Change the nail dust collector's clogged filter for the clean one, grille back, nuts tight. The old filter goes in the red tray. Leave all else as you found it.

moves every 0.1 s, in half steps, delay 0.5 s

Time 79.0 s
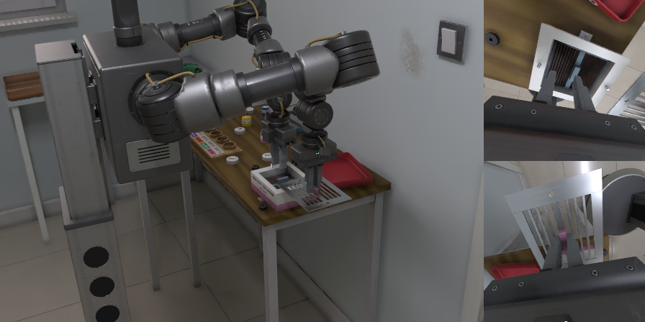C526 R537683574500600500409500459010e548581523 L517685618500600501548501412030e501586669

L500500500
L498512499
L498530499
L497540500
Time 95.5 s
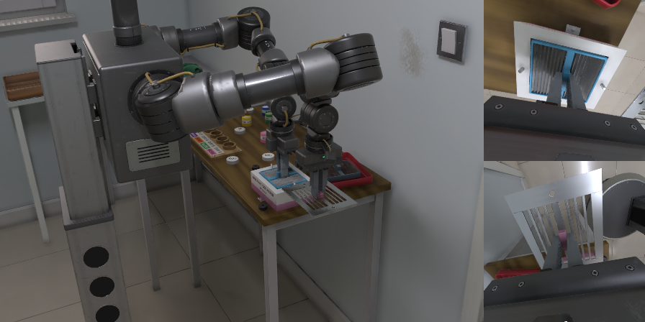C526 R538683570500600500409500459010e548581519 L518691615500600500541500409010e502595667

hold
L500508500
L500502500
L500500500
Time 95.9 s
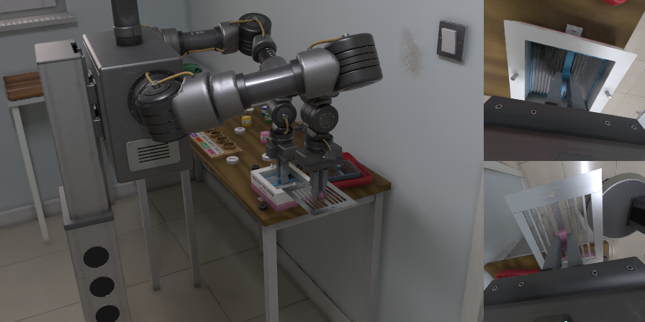C526 R538683570500600500409500459010e548581519 L518696615500600500541500409010e502599667

hold
hold
L500500500500500500526
hold
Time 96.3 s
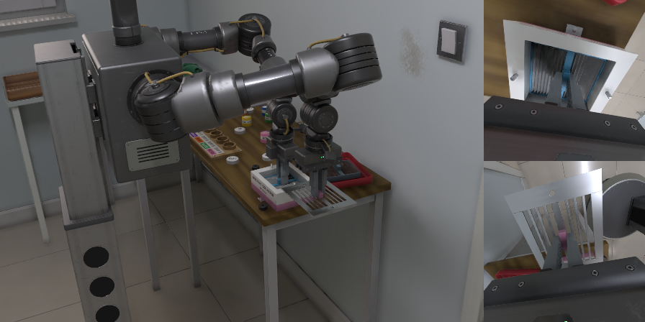C526 R538683570500600500409500459010e548581519 L518696615500600500541500409010e502599667

hold
hold
L500500500
hold
L500496500
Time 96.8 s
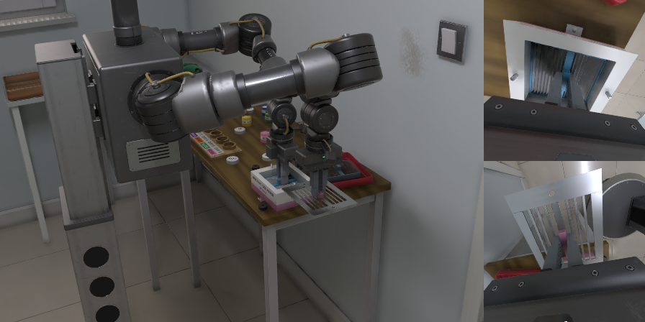C526 R538683570500600500409500459010e548581519 L518696615500600500541500409010e502599667

L500490500
L500480500
L500472500
R494498511 L496464509501494498500
R485498531 L488456526500486500500
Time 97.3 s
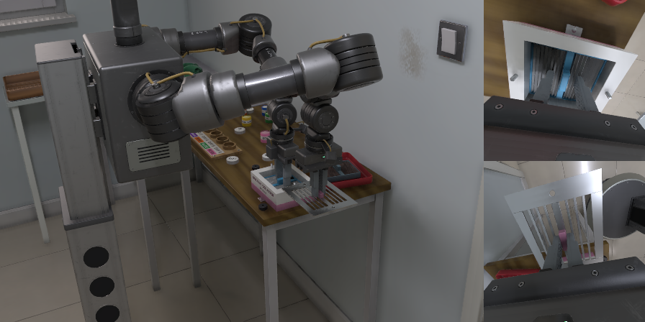C526 R538683570500600500409500459010e548581519 L518696615500600500541500409036e502599667

R473498560 L475458554500466500500
R461500586 L461472586500440500500e465466581
R454500603 L451488606500422500500e455466591
R449498612 L448496613500414500500e446478599
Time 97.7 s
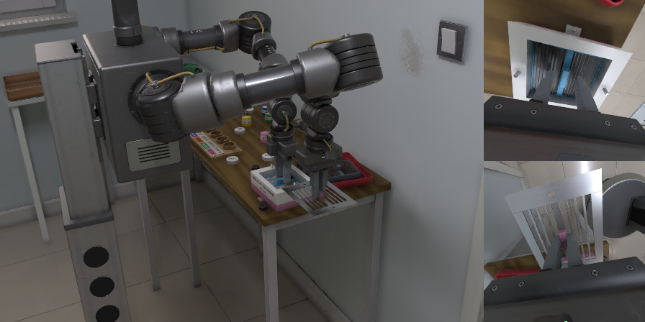C526 R538683570500600500409500459010e548581519 L518693615500600500541500409036e502597667

R449498612 L448500611499412502500e438496604
R449500612 L448508611499412502500
R453504604 L455526598499412502500
R459506589e460512590 L464550575502414501500
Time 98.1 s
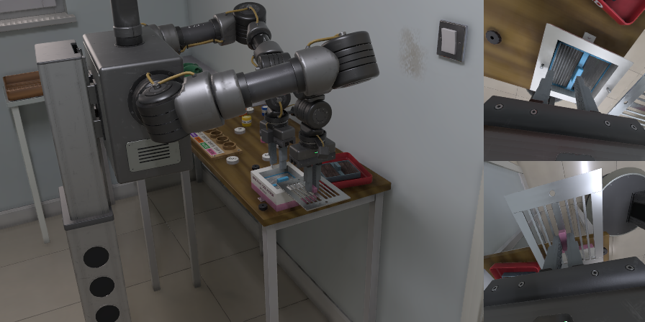C526 R534683580500600500409500459010e547582529 L514685624500600500560500420036e498591677

R471510563e470510565 L478566546502426501500
R487512530 L490566520502448501500
R499510504 L499548504500472500500
L501524498500488500500
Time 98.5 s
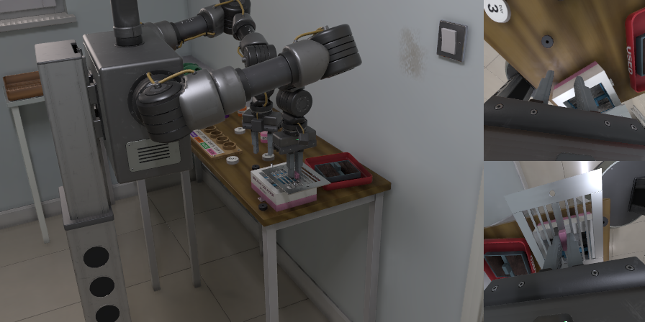C526 R524683602500600500409500459010e542584551 L504685646500600500594499466036e486589697

L501506498
hold
hold
R500500500
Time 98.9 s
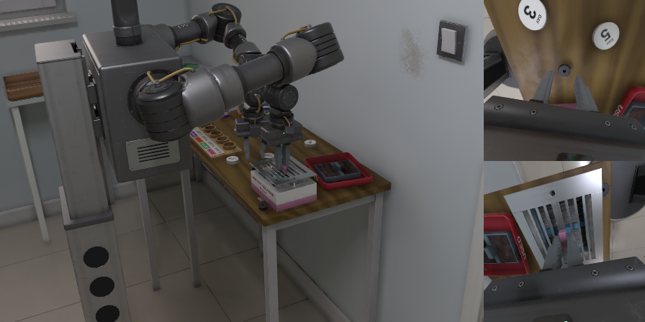C526 R518684615500600500409500459010e536586564 L499696657500600500599500515036e480599706

R500504500
R500508500
R497510500
R499508502
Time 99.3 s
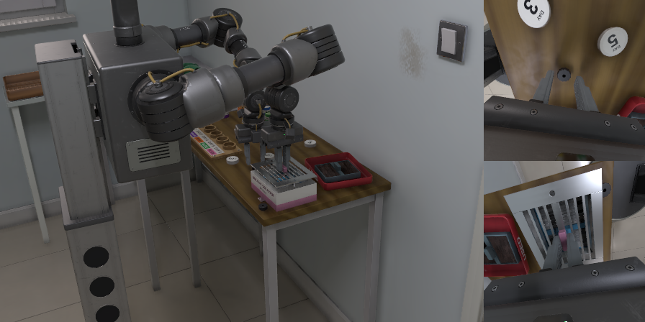C526 R518685615500600500409500459010e536586564 L499700657500600500598500520036e480601706

R500508500
R501508498
R500510500
R500510500
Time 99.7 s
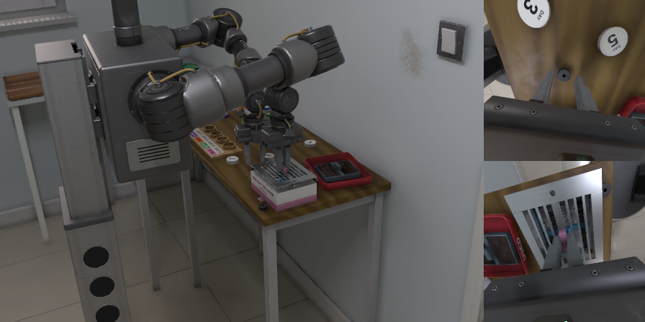C526 R518686615500600500409500459010e536587564 L499700657500600500598500520036e480601706

R500510500
R500508500
hold
hold
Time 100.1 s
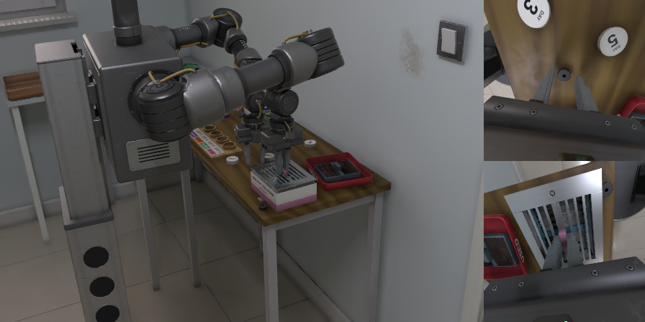C526 R518688615500600500409500459010e536589565 L499700657500600500598500520036e480601706

R498502499500500500526
hold
hold
R500500500
